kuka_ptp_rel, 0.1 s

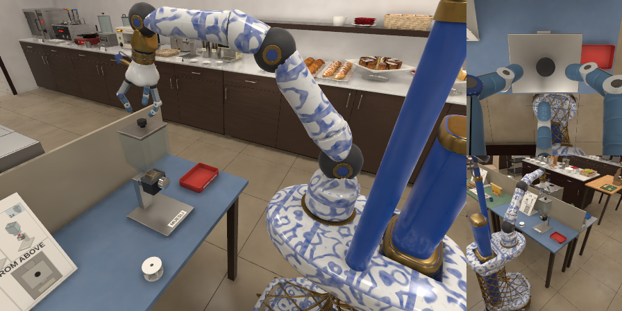R joints -23 30 -2 56 -4 77 134, 619 201 465, 29 3 -96, -37 -92 -14, 56, tips 0 -36 147, 31 18 146, -31 18 146. Torso joints 578. Base. Camera -39 641 761, 49 -69 -54, -81 -58 0

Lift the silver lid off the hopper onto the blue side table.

PTP_REL {A1 0.22, A2 0.00, A3 0.37, A4 -0.07, A5 -0.20, A6 0.07, A7 0.08}
GRIP(55.9)
